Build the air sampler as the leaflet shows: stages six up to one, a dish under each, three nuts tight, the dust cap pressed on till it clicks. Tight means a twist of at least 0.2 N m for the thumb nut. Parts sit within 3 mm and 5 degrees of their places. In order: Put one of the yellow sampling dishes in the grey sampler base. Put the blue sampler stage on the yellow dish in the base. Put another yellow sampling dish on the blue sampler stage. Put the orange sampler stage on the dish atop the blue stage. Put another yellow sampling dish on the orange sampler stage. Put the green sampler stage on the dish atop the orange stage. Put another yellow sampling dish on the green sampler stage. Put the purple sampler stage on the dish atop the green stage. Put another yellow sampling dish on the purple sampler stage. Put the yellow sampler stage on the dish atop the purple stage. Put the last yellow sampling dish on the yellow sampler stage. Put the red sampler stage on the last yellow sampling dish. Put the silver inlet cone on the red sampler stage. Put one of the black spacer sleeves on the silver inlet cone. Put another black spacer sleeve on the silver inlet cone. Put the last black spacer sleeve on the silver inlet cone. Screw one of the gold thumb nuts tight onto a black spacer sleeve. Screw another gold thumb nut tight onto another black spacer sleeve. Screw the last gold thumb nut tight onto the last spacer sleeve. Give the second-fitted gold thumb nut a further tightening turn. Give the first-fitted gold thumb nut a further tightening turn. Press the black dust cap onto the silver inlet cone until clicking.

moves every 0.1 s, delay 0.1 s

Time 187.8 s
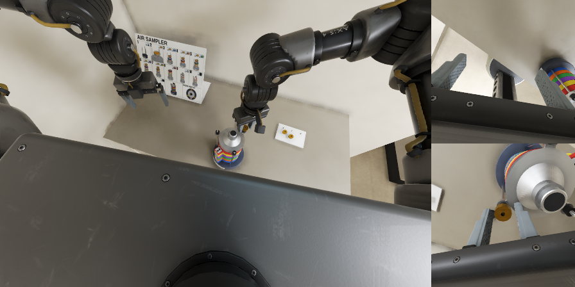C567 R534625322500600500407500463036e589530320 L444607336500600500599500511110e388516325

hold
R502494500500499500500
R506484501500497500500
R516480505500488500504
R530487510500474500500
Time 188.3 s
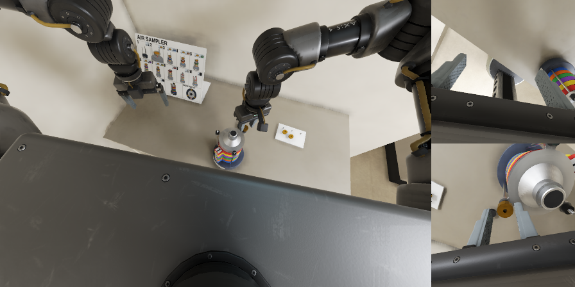C567 R536621322500600500408500460036e591528320 L444607336500600500599500511110e388516325

R541498513500462500500
R545506515500458500497
R544513515500457500500
R540519514500457500500e528506490
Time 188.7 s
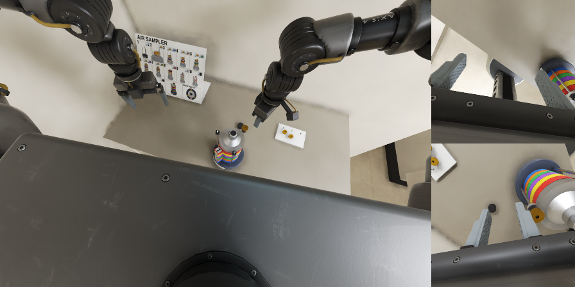C567 R551621328500600500439500421040e603525316 L444607336500600500599500511110e388517325

R536525513500456500500e522508492
R533530513500456500500
R531534512500456500500
R530534512501457500500
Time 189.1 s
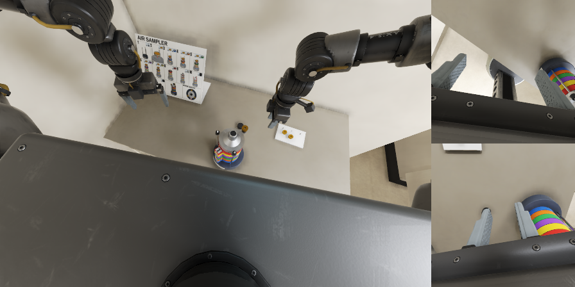C567 R565632333500600499493499400037e612530313 L444608336500600500599500511110e388517325

R532533512501456500500
R533531512501456500500
R534529513500456500500e513519494
R535528513500456500500e515525493
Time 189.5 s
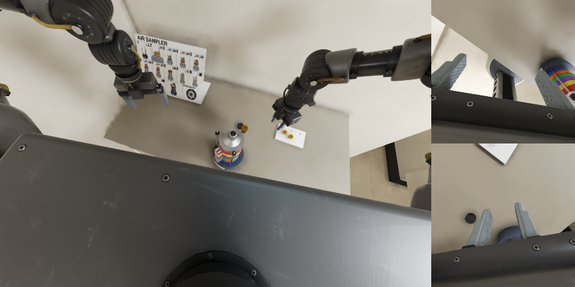C567 R576643338500600499544499410037e617537311 L444608336500600500599500511110e388517325

R534530513501457500500e512524493
R533532513501456500500e510526492
R532532513501456500500e508529493
R531531512500457500500e505528494
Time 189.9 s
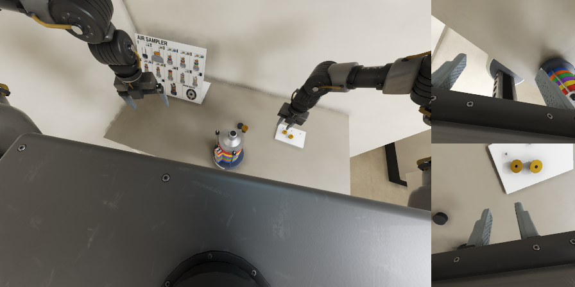C567 R591656344500600499590500457037e621546308 L444608336500600500599500511110e388517325

R530529511500460500500e502524495
R527525510501466500500e500519497
R520517508501476500500
R511509504
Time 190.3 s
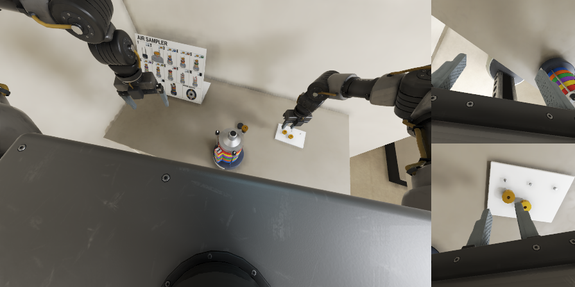C567 R602668348500600499600500506037e622556307 L444608336500600500599500511110e388517325

R503502501500496500500
hold
hold
R499508499
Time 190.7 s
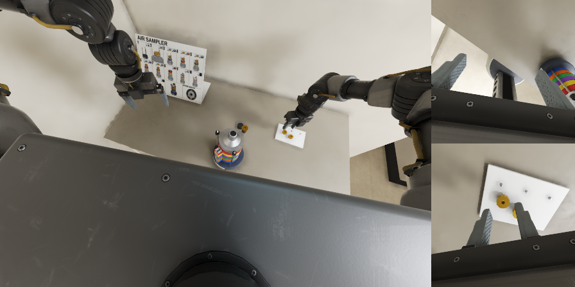C567 R604669349500600499599500512037e622558307 L444608336500600500599500511110e388517325

R500516498e498516498
R500522497e498523496
R500522498
R500520499
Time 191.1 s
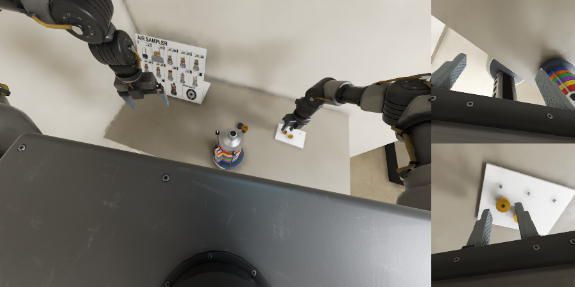C567 R604675348500600499599500512037e621563306 L444608336500600500599500511110e388517325

R500515500501500500463
R500508500
hold
hold
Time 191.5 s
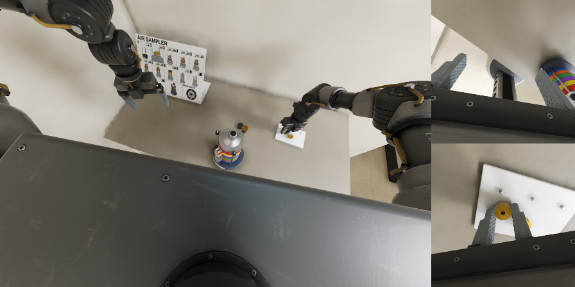C567 R604680348500600500599500512025e619568306 L444608336500600500599500511110e388517325

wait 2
R500498500
R500490500
R497479500500497500500
R486468499500485500500
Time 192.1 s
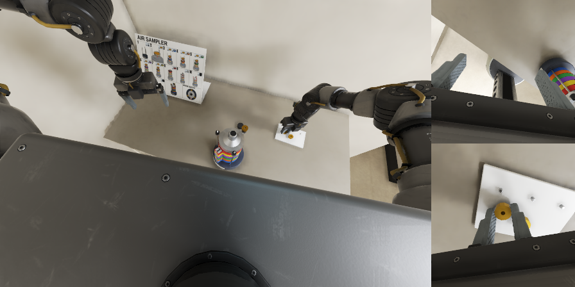C567 R604679348500600500599500512025e620567306 L444608336500600500599500511110e388517325

R474462496499472500500
R463460495499463500500
R457462494499460500500
R452465494500459500500
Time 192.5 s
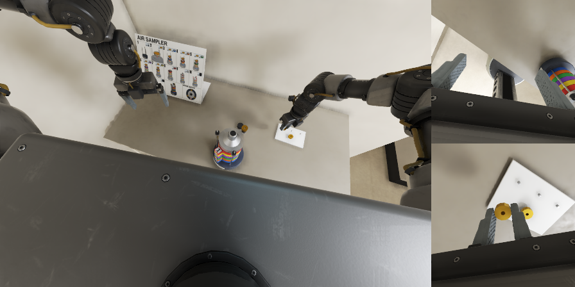C567 R597667347500600500593500536025e621555308 L444608336500600500599500511110e388517325

R452468493499459500500
R451470492499459500500e472470516
R450470492499459500500
R450470492500460500500
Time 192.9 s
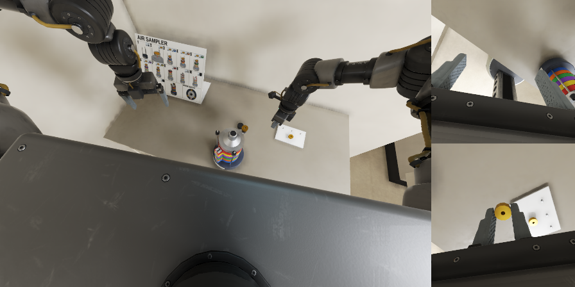C567 R576652344501600500554500584025e612543313 L444608336500600500599500511110e388517325

R450470493500460500500
R450470494499459501500
R451469494499459501500
R450468494500459500500
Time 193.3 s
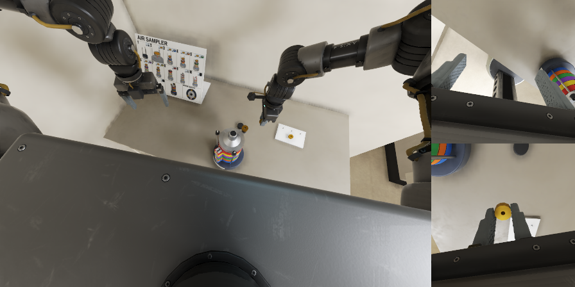C567 R557641341501600500501500600025e599533318 L444608336500600500599500511110e388517325

R450469493500460500500
R450470492500460500500e455472502
R450471490499459500500e456471499
R450475485500459500500e456474497
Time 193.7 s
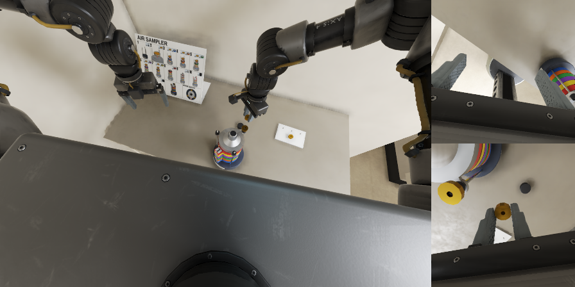C567 R537628338500600500448500585025e583521320 L444608336500600500599500511110e388517325

R451479481500460500500e457479495
R453484476500462500500e459483494
R458490474499465500500e463487494
R466495474499471501500
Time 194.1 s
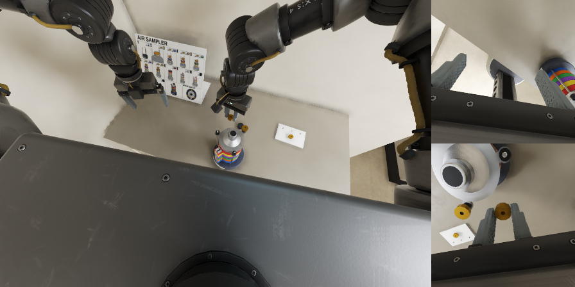C567 R518620331501600500411500545025e566512318 L444608336500600500599500511110e388517325

R475499477499478501500
R487500486500487500500
R496500494500495500500
hold
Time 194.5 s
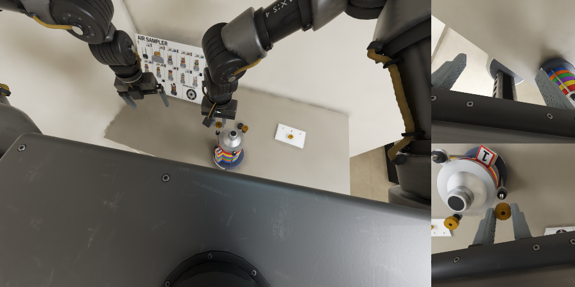C567 R508619322500600500401500514025e556510316 L444608336500600500599500511110e388517325

hold
hold
R499500499
R499501497
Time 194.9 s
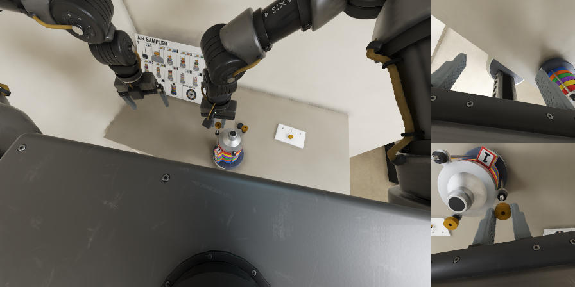C567 R507619322500600500401500514025e556510316 L444608336500600500599500511110e388517325

R499502495
R500503494
R500504496
R500505497
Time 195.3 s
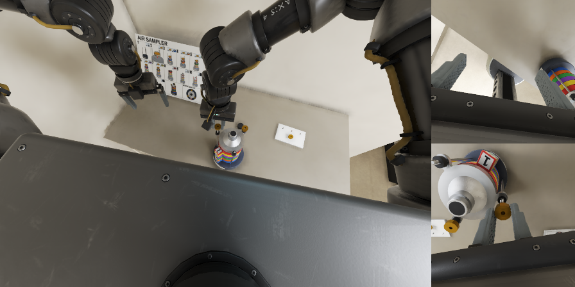C567 R507620320500600500401500514025e555511316 L444608336500600500599500511110e388517325

R500506498
R500506498
R500505499
R500506499
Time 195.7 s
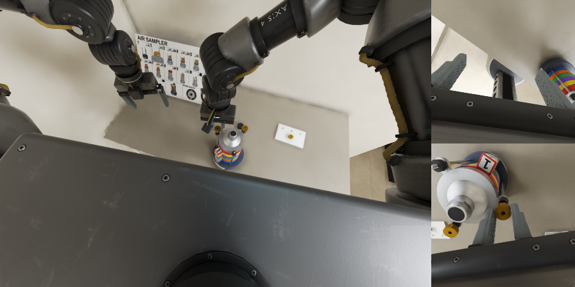C567 R507622319500600500401500514025e555513317 L444608336500600500599500511110e388517325

R500506500
R500506500
R500503500
R500500500
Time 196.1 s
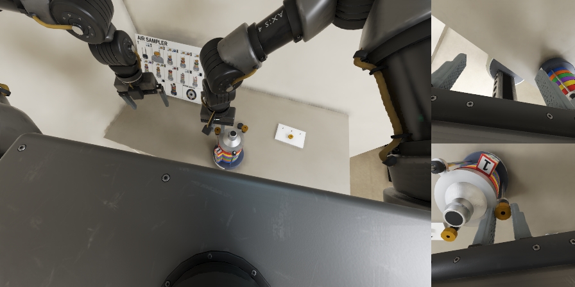C567 R507624319500600500401500514025e554514317 L444608336500600500599500511110e388517325

hold
hold
hold
hold
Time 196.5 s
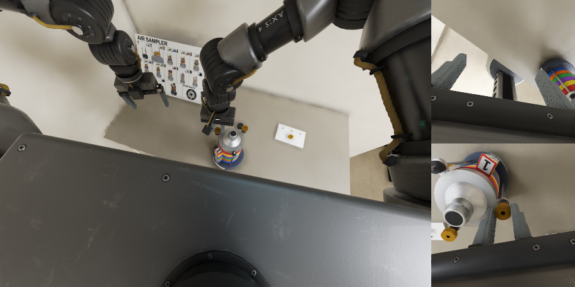C567 R507624319500600500401500514025e554514317 L444608336500600500599500511110e388517325

hold
R500500500500522500500
R500500500500545500500
R500500500500558500500
R500500500500559500500
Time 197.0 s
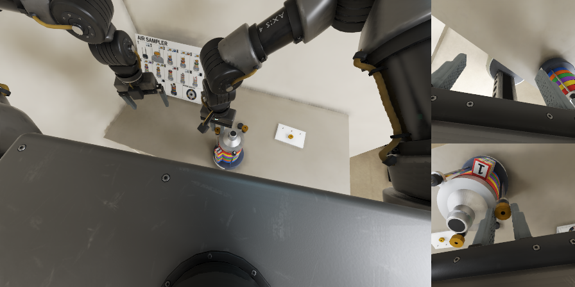C567 R507624319500600500405500531025e556516318 L444608336500600500599500511110e388517325

R500500500500558500500
R500500500501559500500
R500500500500559500500
R500500500500560500500e506510503
